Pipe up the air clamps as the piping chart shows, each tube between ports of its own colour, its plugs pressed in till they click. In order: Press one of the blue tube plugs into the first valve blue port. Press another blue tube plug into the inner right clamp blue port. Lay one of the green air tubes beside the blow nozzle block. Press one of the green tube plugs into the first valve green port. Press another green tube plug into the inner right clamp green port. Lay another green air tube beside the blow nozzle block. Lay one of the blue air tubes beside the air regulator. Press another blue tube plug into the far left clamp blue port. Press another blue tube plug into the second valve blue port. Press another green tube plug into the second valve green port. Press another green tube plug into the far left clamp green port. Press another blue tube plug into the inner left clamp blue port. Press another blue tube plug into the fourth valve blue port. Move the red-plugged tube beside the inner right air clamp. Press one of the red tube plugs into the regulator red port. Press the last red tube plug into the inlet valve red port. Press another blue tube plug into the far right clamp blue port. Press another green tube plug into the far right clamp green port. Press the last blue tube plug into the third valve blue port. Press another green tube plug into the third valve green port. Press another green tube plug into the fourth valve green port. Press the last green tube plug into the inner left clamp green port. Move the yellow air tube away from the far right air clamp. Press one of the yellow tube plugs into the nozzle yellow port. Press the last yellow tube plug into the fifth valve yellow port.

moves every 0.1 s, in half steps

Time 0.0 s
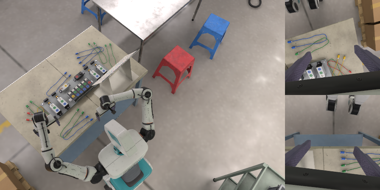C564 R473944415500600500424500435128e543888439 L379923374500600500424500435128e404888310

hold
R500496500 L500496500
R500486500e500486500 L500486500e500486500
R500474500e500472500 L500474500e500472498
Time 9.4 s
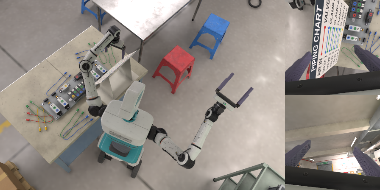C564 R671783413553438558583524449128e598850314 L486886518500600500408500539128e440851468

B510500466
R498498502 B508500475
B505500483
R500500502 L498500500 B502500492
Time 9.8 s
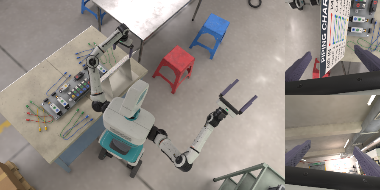C564 R675783403558438553578524443128e594850310 L499886522500600500412500547128e449851476

hold
hold
hold
R502502502500498500500
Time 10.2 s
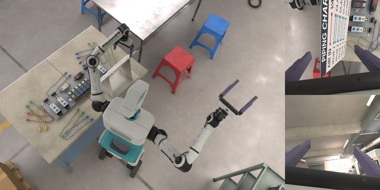C564 R675783403558438553578524442128e594849310 L499886522500600500412500547128e449851476

hold
hold
R498498498
hold
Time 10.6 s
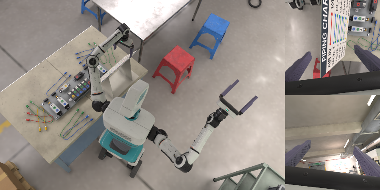C564 R675783403557438553579523443128e594850310 L499886522500600500412500547128e449851476

R500500500
R500500500 L500500500500500500460
L498496500501488492460
L492490499502470480460
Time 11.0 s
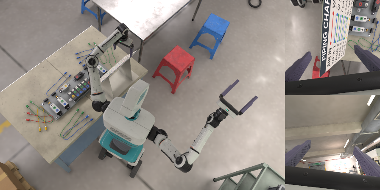C564 R675783403557438553579524443128e594850310 L499885522504600501409504541128e448851476

L476498499502456469500
L456516499502450466460
L441532499500450466460
L434540500496452466460
